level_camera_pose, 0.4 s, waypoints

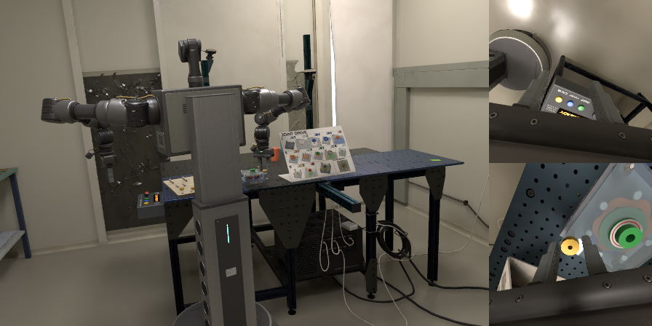R 79 498 2174, 0 100 -1, -87 0 49, 33. L -693 426 1882, 2 100 0, -44 1 90, 60. Base. Camera 574, -1 20 98, 100 7 0
R520625793500600499413500549033 L327606721502600500456501590060 B500500500

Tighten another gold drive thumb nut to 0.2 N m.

R520624794500600499407500463033
